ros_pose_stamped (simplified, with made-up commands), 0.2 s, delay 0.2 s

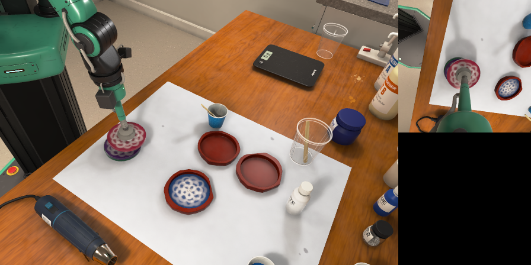R 263 345 44, 7 11 -99, 34 93 12, 0. Camera 770 396 615, -64 17 -75, 19 98 6
pose: {position: {x: 0.2627, y: 0.3450, z: 0.0437}, orientation: {x: 0.176, y: 0.982, z: 0.058, w: 0.025}}
gripper: {position: 0.0000}

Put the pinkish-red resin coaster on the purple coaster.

pose: {position: {x: 0.2648, y: 0.3322, z: 0.0196}, orientation: {x: 0.186, y: 0.979, z: 0.077, w: 0.031}}
